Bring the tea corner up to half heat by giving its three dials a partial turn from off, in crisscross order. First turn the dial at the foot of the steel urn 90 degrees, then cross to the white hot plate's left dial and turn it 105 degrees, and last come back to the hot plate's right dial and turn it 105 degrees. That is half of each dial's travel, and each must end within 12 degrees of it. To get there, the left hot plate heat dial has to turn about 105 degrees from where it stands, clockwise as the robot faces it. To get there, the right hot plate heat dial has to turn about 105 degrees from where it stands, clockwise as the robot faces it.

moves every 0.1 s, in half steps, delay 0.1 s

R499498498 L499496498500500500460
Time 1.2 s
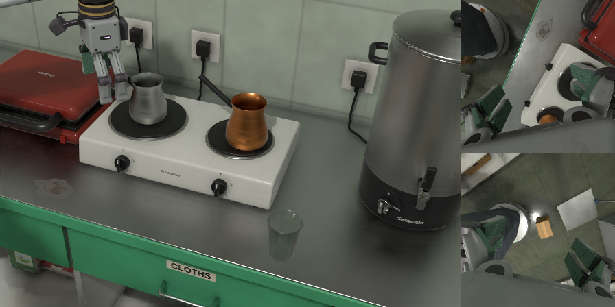C535 R533630279499600500543500410112e489578188 L444630494500600501457500590112e354585449

L514504494503510497460
L538516491510522495460
L567528485517538493460
L589536481522550490468
L603540479526554489500
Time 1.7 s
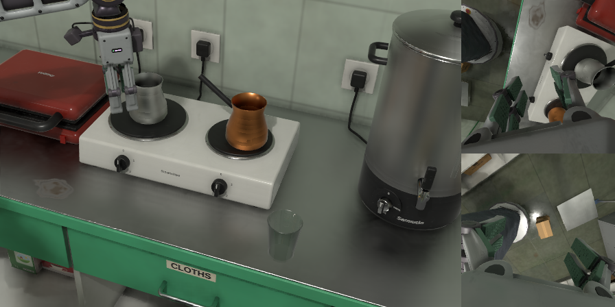C535 R533630279499600500543500410112e489577189 L457636492506599510481491598046e358592454

L605538480530556490500
L600536481530554490500
L594532479530550492500
L592526480530548492500e560596523
L596526479533550494500
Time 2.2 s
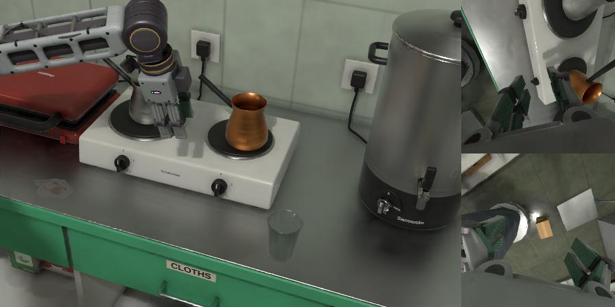C535 R533630279499600500543500410112e489577188 L481645487521594527522469592045e369610461

L601526479535550496500
L608530477539552497500
L614530476540554498500
L616530475542554500500
L616530475542554500500
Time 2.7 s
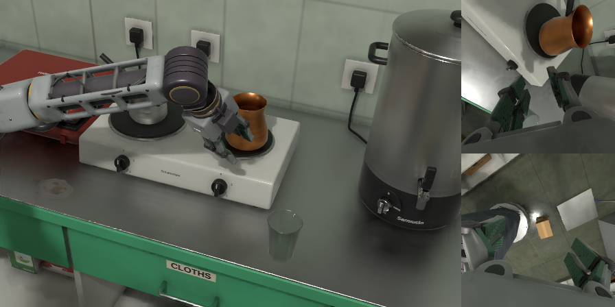C535 R534630279499600500543500410112e489578188 L510654482539582542558443558045e388632463

L615532475542554500500
L613532474544552501500
L613532474544552501500
L615534473543554503500
L611536471543554503500
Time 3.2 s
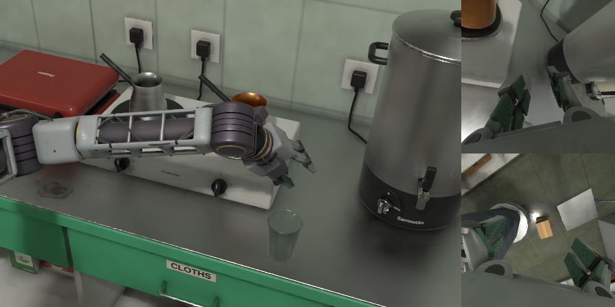C535 R533630279499600500543500410112e489578188 L544664474561565546575434495045e410645459

L611538471542554505500
L602540473541550504500
L596540475537548503500
L578538484529536503500
L555534498516522501500
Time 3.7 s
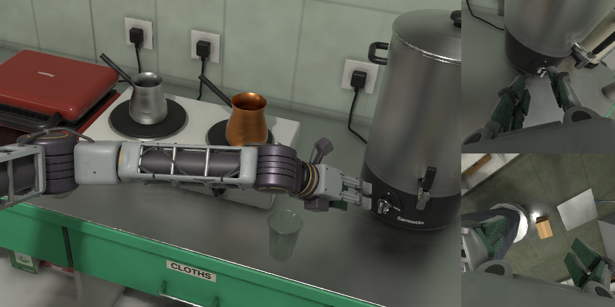C535 R534630279499600500543500410112e489578188 L569674467575554537565447446045e423648455

L534528506506510500500
L519520508
L506508506
hold
L498498501
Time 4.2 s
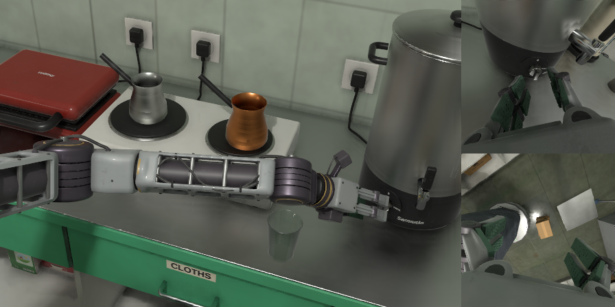C535 R534630279499600500543500410112e489578188 L576680468577553535562450439045e430649452

hold
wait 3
L496492501
hold
hold
L498498499
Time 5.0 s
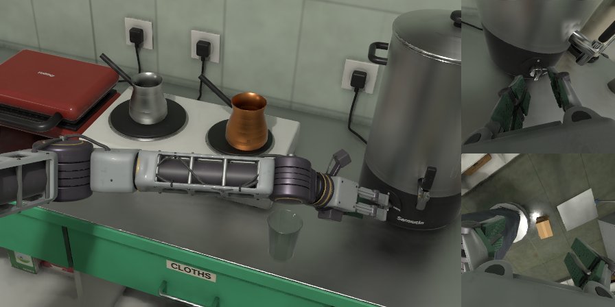C535 R534630279499600500543500410112e489578188 L576680468577553535562450439045e430649452

hold
L504504501
L519518506502498501500
L531528509
L530526511500498500500
L520516510
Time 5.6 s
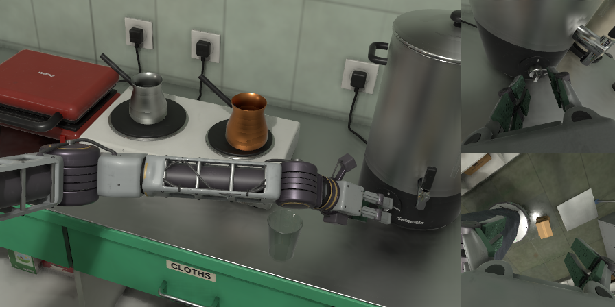C535 R534630278499600500543500410112e489578188 L581684470577553536562450439045e436650448

L507506504
hold
hold
hold
L498498499500500500460
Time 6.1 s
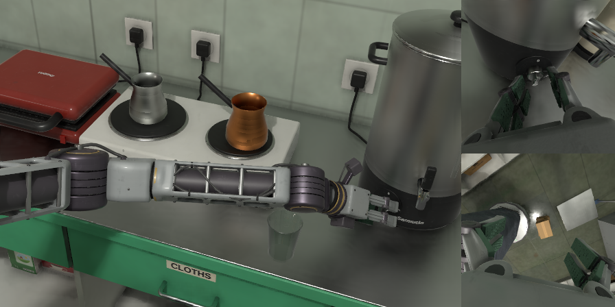C535 R533630278499600500543500410112e489578188 L583686471577553536562450440045e437651448

L498498499500500500460
L498496499500500500460
L498496499501500498469
hold
L498496501500500500500
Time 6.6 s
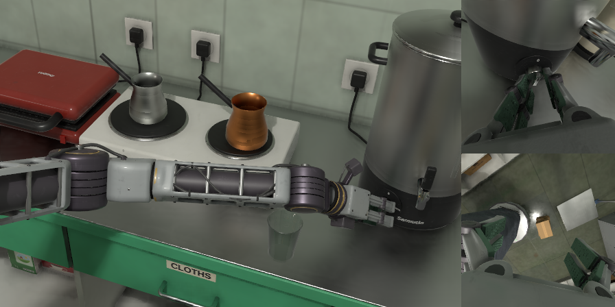C535 R534630278499600500543500410112e489578188 L583686471577553536562450440028e437651448

L498496501503500503500
L498496501511500512500
L498498501519500520500
L498498501527500527500
L496498501535500536500
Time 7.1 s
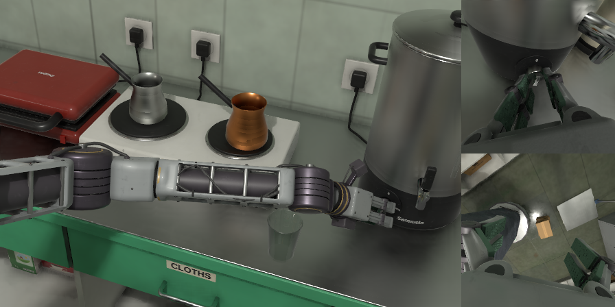C535 R534630279499600500543500410112e489578188 L583686471571557542567463435028e441648447

L495498503540500541500
L495498503541500544500
L495500503543500545500
L495500503542500546500
L495500503542500546500
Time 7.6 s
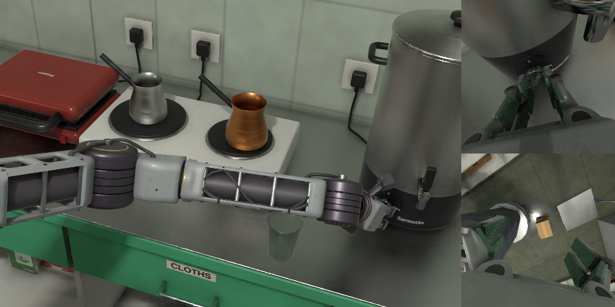C535 R534630278499600500543500410112e489578188 L582686471551560562572510431028e452643442

L495500503542500546500
L497500503542500546500
L497502503542500546500
L497502503541500544500
L497502503536500538500
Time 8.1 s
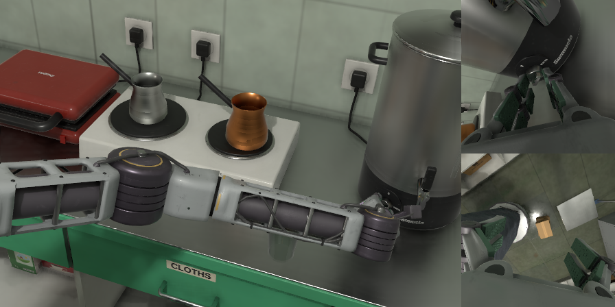C535 R533630278499600500543500410112e489578188 L582685472525545586553568449028e469638425

L497502503531500535500
L497502503523500526500
hold
hold
hold
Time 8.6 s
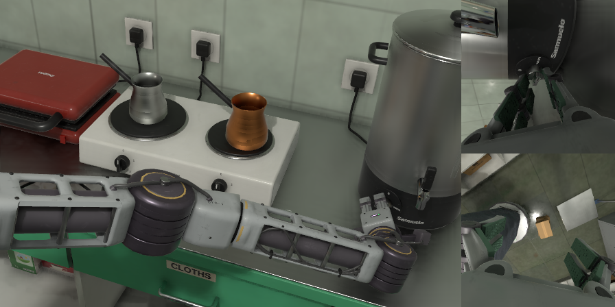C535 R534630278499600500543500410112e489577189 L581685472517530594537587466028e475639415

hold
L498504501499502502514
hold
L498502501500500500500
hold
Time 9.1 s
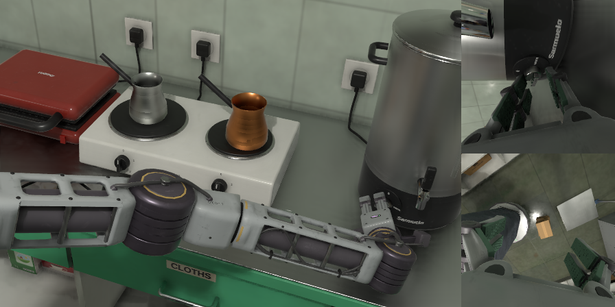C535 R534630278499600500543500410112e489578188 L582686472517530594535587465043e475639415

L494494498
hold
L492492491
L491488474
L486480464501500498500
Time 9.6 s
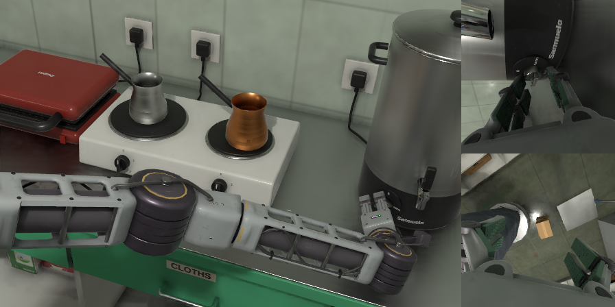C535 R534630278499600500543500410112e489578188 L582685471517530594536587466042e474639416

L476470470504502493500
L466460481508502488500e469490553
L454454492509502484500
L448446501510500482500
L439444508510500482500
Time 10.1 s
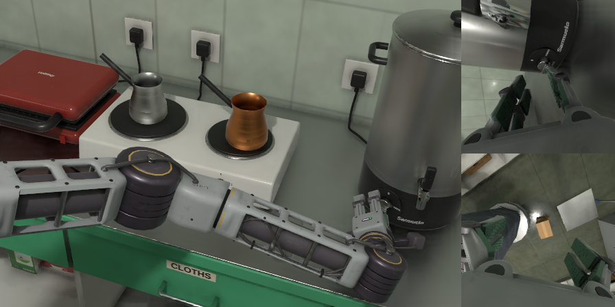C535 R534630278499600500543500410112e489578188 L574676464522523595543585469042e464636433

L431438512510500482500
L421438518510502482500
L414440520512502481500
L403450522512504481500
L394460524512506481500
